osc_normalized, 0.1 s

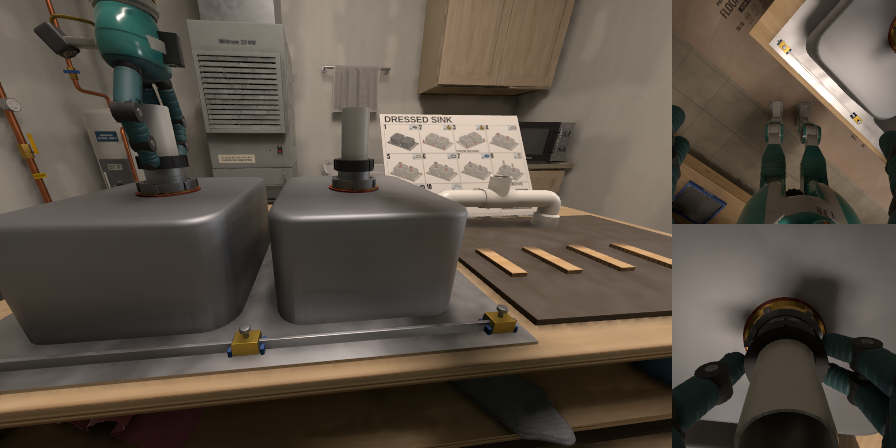R 553 -130 178, 0 1 -100, 87 -49 0, 49, tips 0 -34 145, 12 32 146, -12 32 146. L 468 72 349, 0 0 -100, 0 -100 0, 126, tips 0 75 145, 12 -74 147, -12 -74 147. Base. Head -46 20. Camera 172 -67 194, 65 -67 -34, -72 -70 0

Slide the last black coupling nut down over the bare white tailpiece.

[0.005, 0.005, -0.001, -0.003, -0.002, -0.346, 0.46, 0.000, 0.000, 0.000, 0.000, 0.000, 0.000, 0.000, 0.000, 0.000, 0.000, 0.000, 0.000, 0.000, 0.000, 0.000, -1.00, 0.000, 0.000, 0.000, 0.000, 0.000, 0.000, 0.000, 0.000, 0.000, 0.000, 0.000, 0.000, 0.000, 0.000]
